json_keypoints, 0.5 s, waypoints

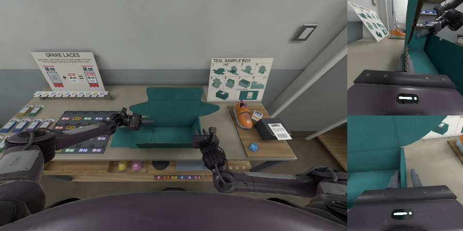R 446 -145 947, 86 2 -51, 2 -100 -1, 31. L 526 125 930, 0 -100 -4, -100 0 -4, 2. Base. Head 0 52. Camera 129 0 1495, 61 0 -79, 0 -100 0
{"right": {"points": [342.2, -147.1, 1007.7, 445.2, -119.4, 947.3, 446.1, -169.9, 946.8]}, "left": {"points": [526.0, 245.2, 935.5, 514.7, 125.3, 929.9, 537.1, 125.3, 930.7]}, "base": [0.0, 0.0, 0.000], "head": [-0.001, 0.908]}

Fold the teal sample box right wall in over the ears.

{"right": {"points": [351.4, -146.6, 999.1, 454.9, -119.7, 939.0, 455.6, -170.1, 938.8]}, "left": {"points": [526.3, 245.7, 935.9, 516.4, 125.9, 928.7, 536.4, 125.9, 929.4]}, "base": [-0.5, -0.4, 0.000]}
